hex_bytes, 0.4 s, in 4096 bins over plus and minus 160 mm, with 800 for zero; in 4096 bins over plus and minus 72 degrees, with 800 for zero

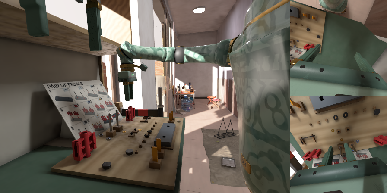R -78 98 723, 0 100 -1, -27 -1 -96, 36. L -105 -63 245, 0 100 0, -24 0 -97, 110. Base. Camera 1078, -1 13 99, 100 5 0

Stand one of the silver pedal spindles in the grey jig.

4DB7F79A6806815801ACC800800800800800800000800800800
